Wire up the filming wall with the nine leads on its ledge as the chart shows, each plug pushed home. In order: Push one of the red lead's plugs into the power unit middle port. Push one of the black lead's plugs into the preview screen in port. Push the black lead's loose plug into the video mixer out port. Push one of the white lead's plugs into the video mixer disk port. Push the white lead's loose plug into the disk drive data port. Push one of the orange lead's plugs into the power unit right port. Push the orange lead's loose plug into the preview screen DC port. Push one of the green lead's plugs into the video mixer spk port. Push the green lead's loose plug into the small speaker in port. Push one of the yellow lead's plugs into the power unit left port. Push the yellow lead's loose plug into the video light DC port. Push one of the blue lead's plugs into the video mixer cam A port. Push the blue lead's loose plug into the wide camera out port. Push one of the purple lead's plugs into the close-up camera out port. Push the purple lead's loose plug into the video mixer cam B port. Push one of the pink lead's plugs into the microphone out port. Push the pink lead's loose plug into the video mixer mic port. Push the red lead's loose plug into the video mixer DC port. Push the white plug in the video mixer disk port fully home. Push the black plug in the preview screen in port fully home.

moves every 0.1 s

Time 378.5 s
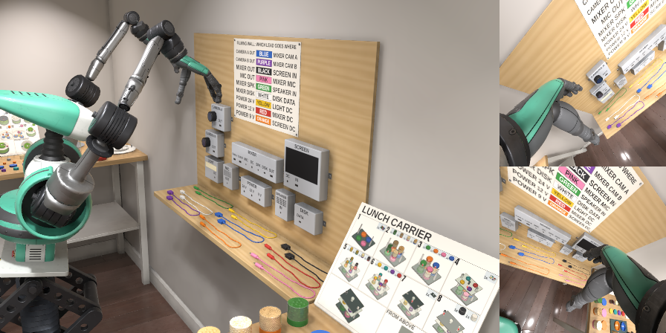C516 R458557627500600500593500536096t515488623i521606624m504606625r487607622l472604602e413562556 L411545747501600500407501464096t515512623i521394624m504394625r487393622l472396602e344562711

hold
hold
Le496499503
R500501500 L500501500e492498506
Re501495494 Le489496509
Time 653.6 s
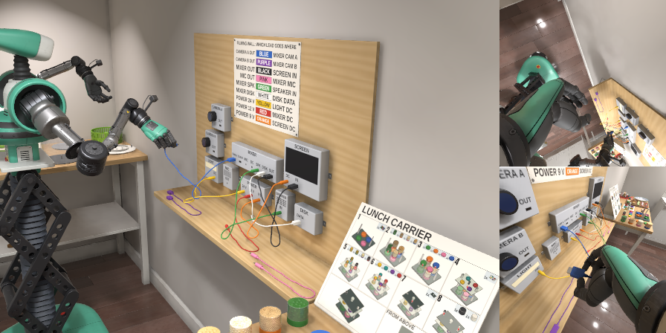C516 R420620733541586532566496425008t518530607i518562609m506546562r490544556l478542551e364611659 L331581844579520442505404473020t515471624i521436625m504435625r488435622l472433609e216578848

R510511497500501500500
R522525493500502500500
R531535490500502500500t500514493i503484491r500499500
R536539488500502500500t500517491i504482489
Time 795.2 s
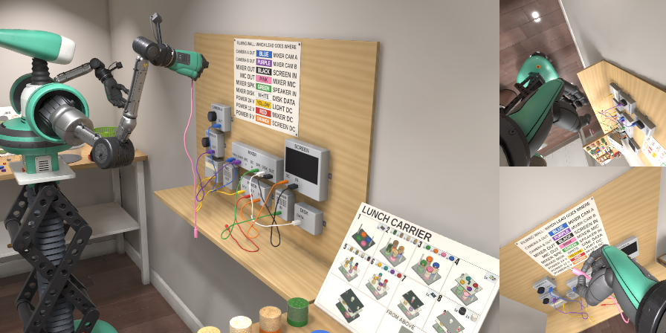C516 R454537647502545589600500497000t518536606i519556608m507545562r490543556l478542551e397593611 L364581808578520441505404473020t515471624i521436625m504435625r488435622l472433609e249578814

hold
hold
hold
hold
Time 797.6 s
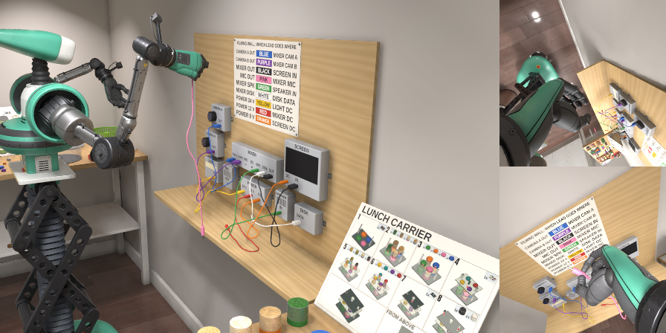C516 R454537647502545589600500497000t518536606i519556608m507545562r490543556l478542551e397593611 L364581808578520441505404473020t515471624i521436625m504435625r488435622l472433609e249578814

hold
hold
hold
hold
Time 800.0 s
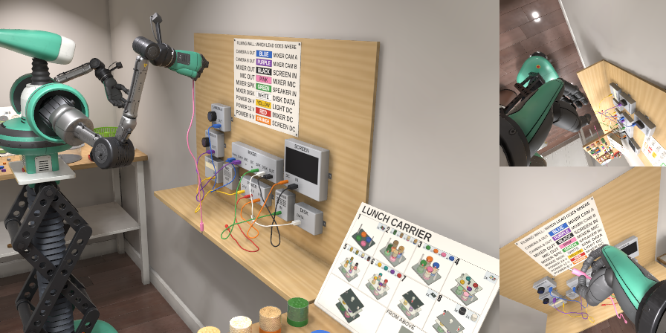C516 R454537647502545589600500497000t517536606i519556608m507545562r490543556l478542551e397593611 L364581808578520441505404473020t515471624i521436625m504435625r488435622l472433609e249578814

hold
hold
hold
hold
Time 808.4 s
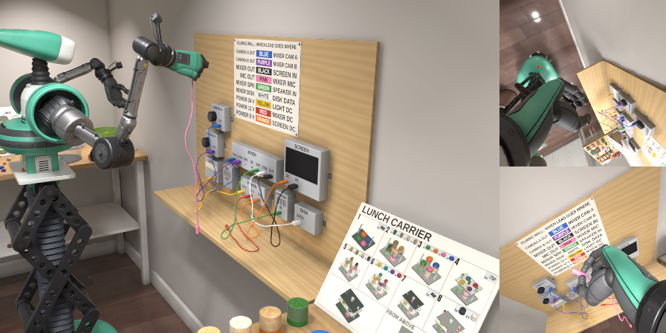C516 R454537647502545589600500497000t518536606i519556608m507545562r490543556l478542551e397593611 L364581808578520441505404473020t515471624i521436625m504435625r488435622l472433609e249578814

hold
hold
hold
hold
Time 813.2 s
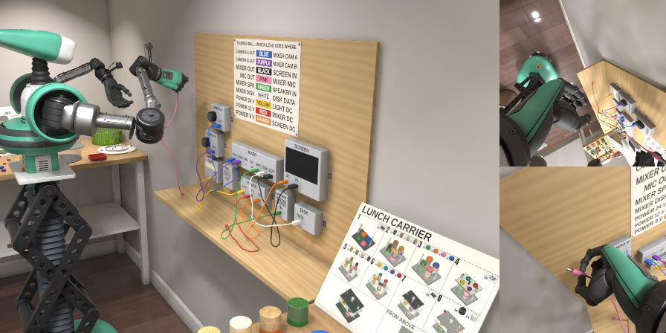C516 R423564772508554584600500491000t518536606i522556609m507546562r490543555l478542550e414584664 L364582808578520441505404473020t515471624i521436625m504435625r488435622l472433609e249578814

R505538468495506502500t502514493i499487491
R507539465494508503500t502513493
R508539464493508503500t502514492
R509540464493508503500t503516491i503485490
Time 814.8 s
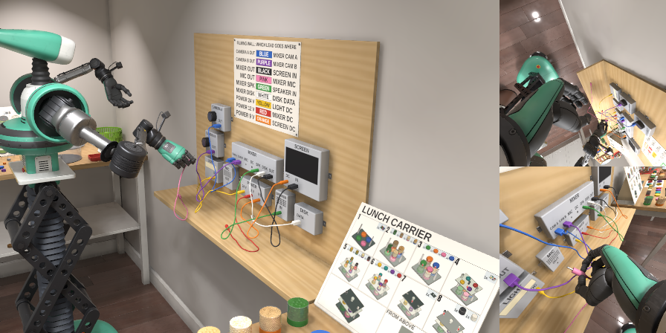C516 R440635719544573553570510429000t518536606i520556608m507546562r490543556l478542551e403603628 L364581808578520441505404473020t515471624i521436625m504435625r488435622l472433609e249578814

R526526501501514502500t503511494i501489493
R533516509502511502500t502513493
R536508515502507502500t502515492i503487492m500499500e507503524
R536506516501505502500t502517490i503485490e508500525
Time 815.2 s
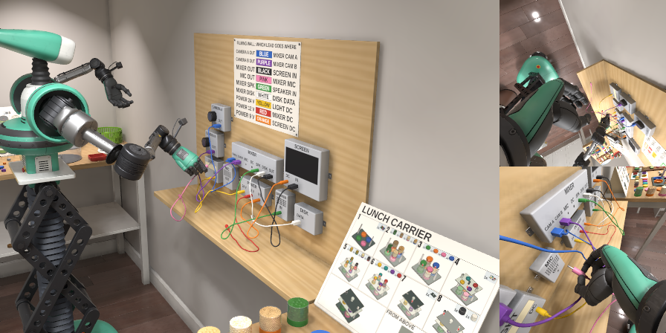C516 R452641723548573548559513420000t519536606i519556608m507545563r490544556l478542551e404608637 L364581808578520441505404473020t515471624i521436625m504435625r488435622l472433609e249578814

R533509515500503502500t502519488i504483488e506501524
R525516512499502504500t503521486i505481486e503503520
R517522508498500505500t502524484i505478483e501503516
R511525504497499506500
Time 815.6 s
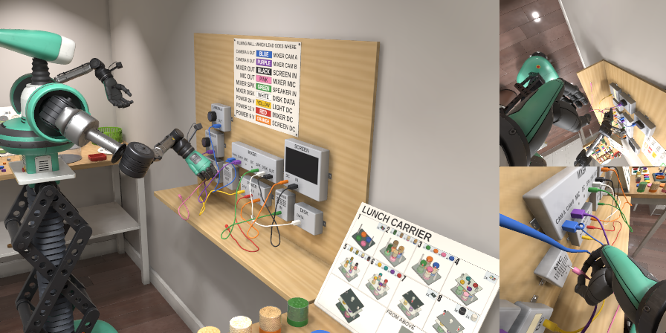C516 R463650728545577544555515418000t519536606i519556608m507545563r490544556l478542551e405609646 L364581808578520441505404473020t515471624i521436625m504435625r488435622l472433609e249578814

R508524502496499506500
R505521501496499506500
R502518501496499506500t501520487i504480486r500500499
R502516500496500506500t501516490i504484489m500501498l500500499
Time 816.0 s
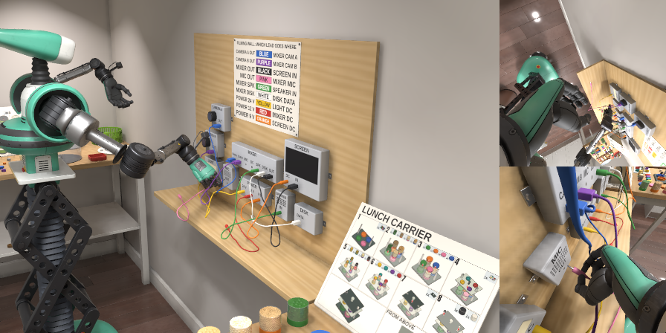C516 R465659728537584540555515418000t519536607i519556608m507545562r490543556l478542551e405610650 L364582808578520441505404473020t515471624i521436625m504435625r488435622l472433609e249578814

R501514500497500506500t500512494i503488493
R501508500498500504500m500501500
Rm500500501
hold
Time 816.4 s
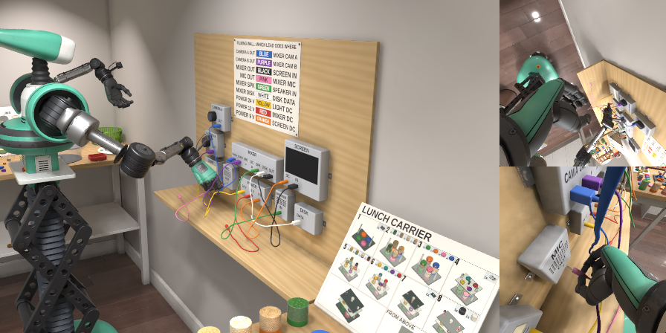C516 R465662728533586538554515417000t518536607i518556609m507546562r490543555l478542550e405611653 L364582808578520441505404473020t515471624i521436625m504435625r488435622l472433609e249578814

hold
hold
hold
hold
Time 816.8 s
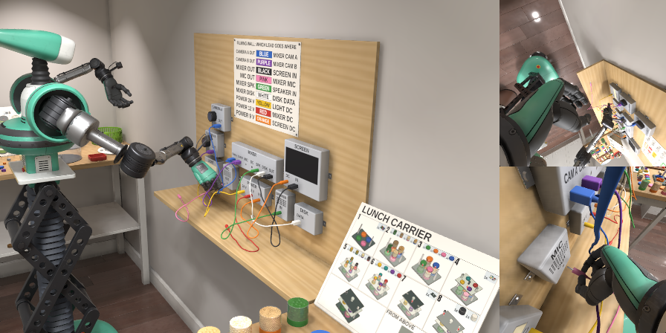C516 R465662728534586537554515417000t518536607i518556609m507546562r490543555l478542550e405611652 L364581808578520441505404473020t515471624i521436625m504435625r488435622l472433609e249578814

R501499500499499501500
R502499500498498503500
R502499501498498504500
R502499501498498504500
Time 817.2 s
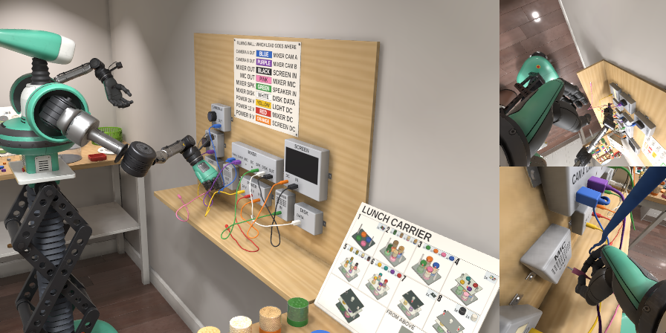C516 R465662729529589536556515418000t518536607i518556609m507546562r490543555l478542550e405610653 L364581808578520441505404473020t515471624i521436625m504435625r488435622l472433609e249578814

R502499501498498503500
R503499501498499503500
R504499502
R505499502
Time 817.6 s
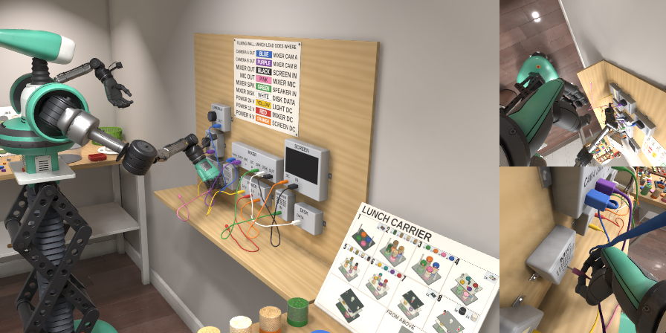C516 R467661729526590534556515419000t518536607i518556609m507546562r490543555l478542550e406609656 L364581808578520441505404473020t515471624i521436625m504435625r488435622l472433609e249578814

R503500502
hold
Rt501515491i503485490m500499501r500500501l500500501
Rt502517490i504483489
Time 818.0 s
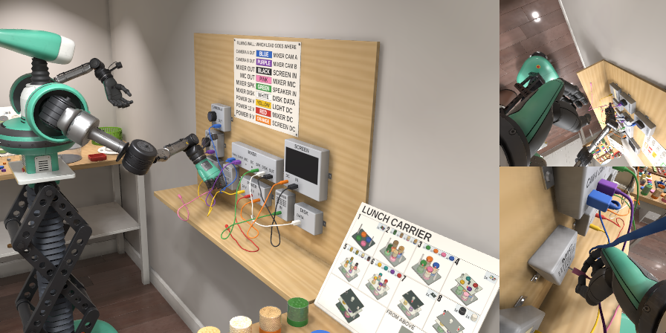C516 R467661729526590534556515419000t518536607i519556609m507545562r490543556l478542550e406609656 L364581808578520441505404473020t515471624i521436625m504435625r488435622l472433609e249578814

Rt502520487i504480486
R501497501t503522485i505478484
R502495501t504524483i506477482
R503494501
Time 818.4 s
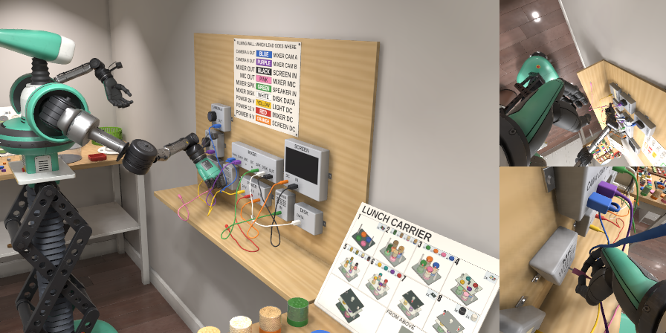C516 R467661729526590534556515419000t518536607i518556609m507545563r490543556l478542551e406609656 L364581808578520441505404473020t515471624i521436625m504435625r488435622l472433609e249578814

R503494502
R504494503
R504495504500501500500
R504496505500502500500
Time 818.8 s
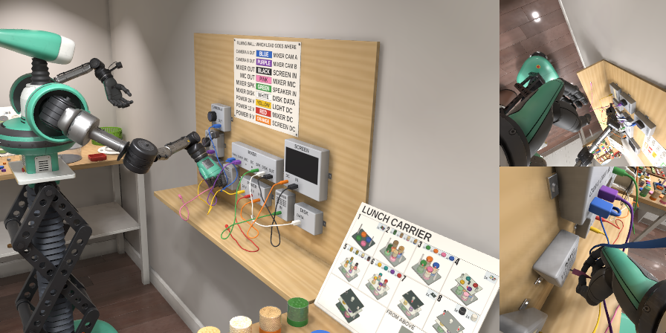C516 R468660730525591533555515418000t517536607i518556609m507545563r490543556l478542551e406608657 L364581808578520441505404473020t515471624i521436625m504435625r488435622l472433609e249578814

R504497505500503500500
R505497505
R506497505501502499500
R506498505
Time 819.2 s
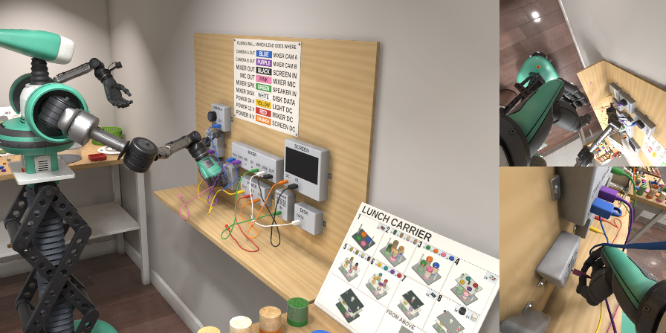C516 R469659730526591532552515416000t516537607i518556609m507545563r490543556l478542551e406608660 L363581808578520441505404473020t515471624i521436625m504435625r488435622l472433609e249578814

R507498505
R507498506
R508498506
R509498506t505524483i506476481
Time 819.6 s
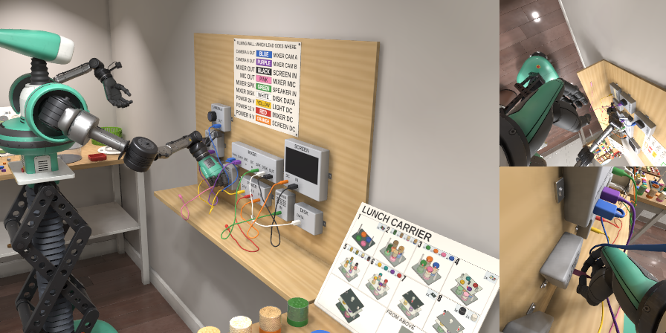C516 R470659731527591532552515416000t516537607i518556609m507545563r490543556l478542551e406608661 L363581808578520441505404473020t515471624i521436625m504435625r488435622l472433609e249578814

R507498505
R507498505
hold
hold
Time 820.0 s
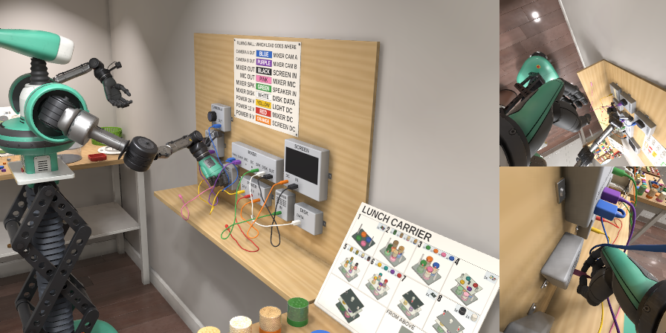C516 R470659731527591532552515416000t515537607i518556609m507545563r490543556l478542551e406608662 L363581808578520441504404473020t515471624i521436625m504435625r488435622l472433609e249578814

R505499504501497499500e503496497
R503499502501494499500
R500499500501492499500
R498500500501492499500
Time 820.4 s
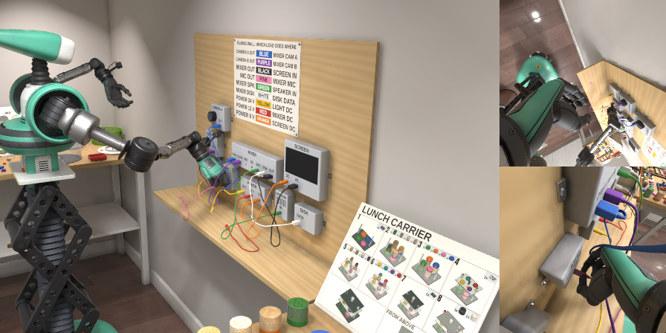C516 R470659731525590535558515420000t516537607i518556610m507545563r490543556l478542551e407607658 L364581808578520441505404473020t515471624i521436625m504435625r488435622l472433609e249578814

R498500500
hold
R499499501500499500500
hold
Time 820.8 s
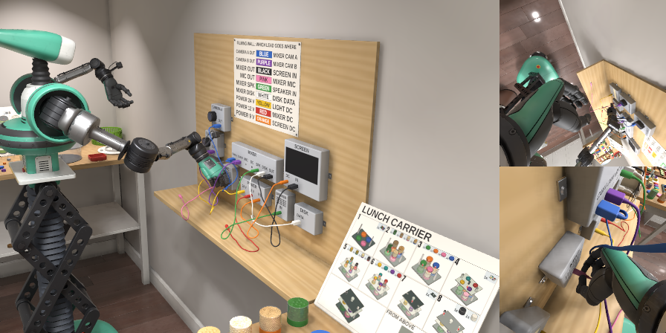C516 R470659731524590536560515422000t517537607i518556610m507545563r490543556l478542551e407607656 L364582808578520441505404473020t515471624i521436625m504435625r488435622l472433609e250578814

Rl500499500
Rt503518488i504482486m500500502r500499502l501499502
Rt502505496i501496494m500498507r500499503
Rt501495500i500506498m500499507r500498508l501498507
Rt500492501i499508499m500500505r500498507l500498504
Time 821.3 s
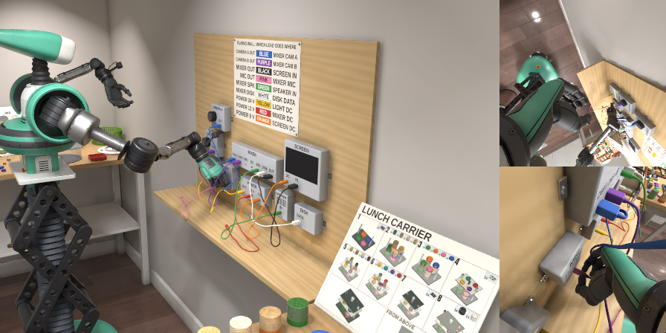C516 R470659731524590536561515422000t518536606i518558608m507543569r490542560l478541554e407607656 L364581808578520441505404473020t515471624i521436625m504435625r488435622l472433609e249578814

Rt500491502i499508500m500500503
Rt500496500i500504500m499500504r500500502l500500502
Rt500500499i500501500r500500502
Ri500499500
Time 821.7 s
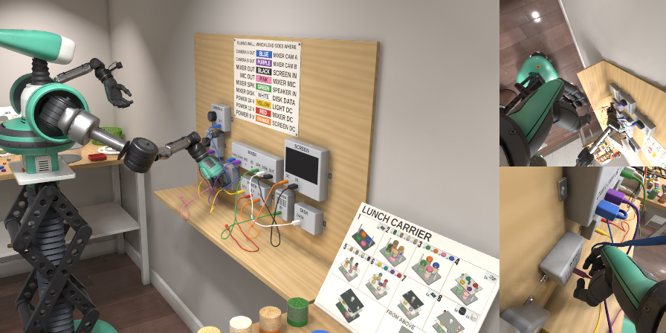C516 R470659731524590536561515422010t518529606i518565608m506543574r490540566l478540558e407607656 L364582808578520441505404473020t515471624i521436625m504435625r488435622l472433609e249578814

Rm500500501l501500501
R499500500
Ri500499500
Rl500500501
R498497498502500498500
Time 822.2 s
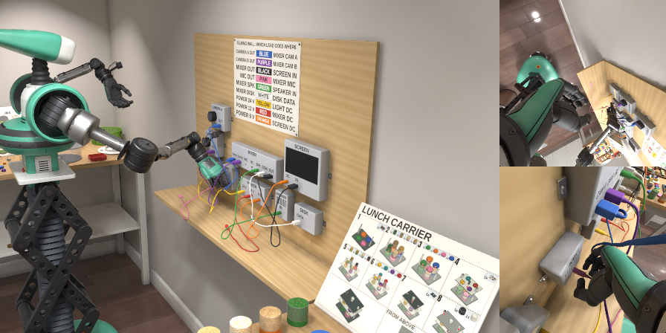C516 R469659731525590536561515422009t518530606i518565608m506543574r490540566l479539559e407607656 L364582808578520441505404473020t515471624i521436625m504435625r488435622l472433609e249578814

R496495497503501495500
R495494497504501494500
R495494497504501494500
R493492497505502494500
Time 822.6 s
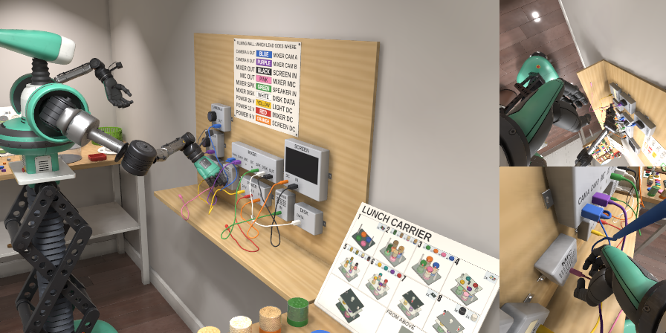C516 R467656730533585541561514422009t518530606i518565608m506543574r490540566l479539560e406608651 L364581808578520441505404473020t515471624i521436625m504435625r488435622l472433609e249578814

R490491496505503493500
R487488495506504492500
R483485493506504491500
R477478491505503492500
